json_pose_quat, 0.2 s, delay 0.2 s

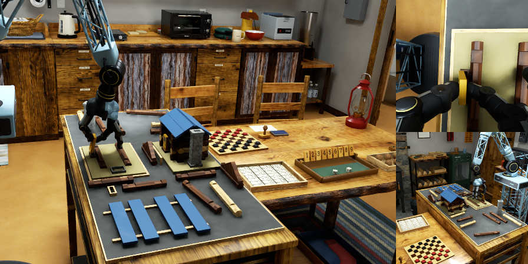R 438 8 964, -20 27 -94, 98 0 -21, 3, tips 0 -14 175, 30 94 176, 0 12 178, -30 94 176. Camera 226 -1469 1564, 37 86 -36, 93 -37 7
{"arm": {"position": [0.438, 0.008, 0.964], "rotation": [0.167, -0.706, -0.688, -0.021], "gripper": 0.003, "thumb": [0.000, -0.014, 0.175], "index": [0.030, 0.094, 0.176], "middle": [0.000, 0.012, 0.178], "ring": [-0.030, 0.094, 0.176]}}

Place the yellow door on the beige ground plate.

{"arm": {"position": [0.441, 0.005, 0.956], "rotation": [0.146, -0.707, -0.692, -0.032], "gripper": 0.000, "thumb": [0.000, 0.014, 0.160], "middle": [0.000, -0.031, 0.151]}}
